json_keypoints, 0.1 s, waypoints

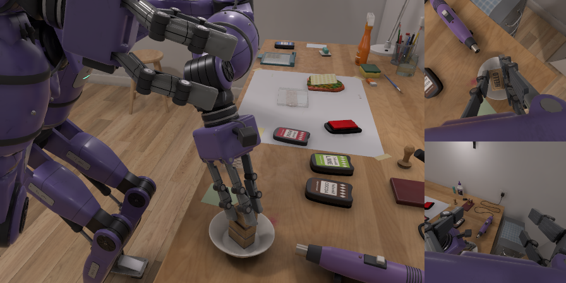R 558 -422 415, 92 21 -32, 22 -98 -1, 128. L 584 -319 101, 36 -25 -90, -58 -81 0, 29. Camera 640 -799 533, -21 83 -52, 97 25 0
{"right": {"points": [447.3, -447.4, 453.7, 542.1, -350.2, 416.1, 574.3, -494.6, 414.7]}, "left": {"points": [540.8, -288.3, 208.5, 569.8, -338.6, 100.7, 598.1, -299.1, 100.9]}}

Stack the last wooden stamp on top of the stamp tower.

{"right": {"points": [447.2, -447.6, 453.8, 542.1, -350.3, 416.1, 574.2, -494.7, 414.7]}, "left": {"points": [540.9, -288.6, 206.5, 563.8, -347.5, 98.6, 604.0, -290.5, 98.6]}}
